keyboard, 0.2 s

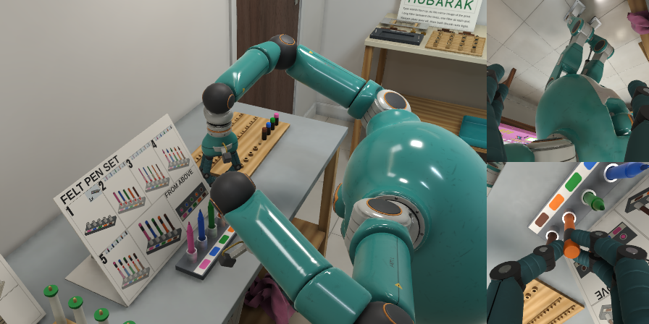R -59 726 987, 0 100 0, -95 0 -32, 5, tips 0 -10 144, 12 11 145, -12 11 146. L 74 677 630, 39 91 14, -36 1 93, 126, tips 0 75 145, 12 -74 147, -12 -74 147. Base. Camera 888, 0 56 83, 100 0 0

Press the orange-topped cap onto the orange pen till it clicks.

R> f3 x5 thumb 0 -10 7 index 0 8 5 middle 0 9 5
